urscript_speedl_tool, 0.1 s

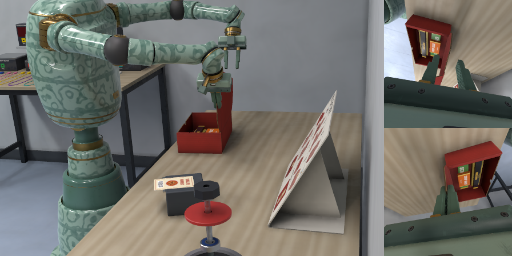R 55 485 1725, 8 90 42, -97 -2 23, 2. L 133 428 2080, -11 91 -41, 98 1 -22, 34. Base. Camera 686, -2 31 95, 100 7 0

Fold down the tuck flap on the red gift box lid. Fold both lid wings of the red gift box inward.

speedl(in_tool([0.000, 0.000, 0.000, 0.00, 0.00, 0.00]), a=5) # right
rq_move(255) # right
speedl(in_tool([0.003, -0.001, 0.002, 0.00, 0.00, 0.00]), a=5) # left
rq_move(176) # left
set_base([0.000, 0.000, 0.00])
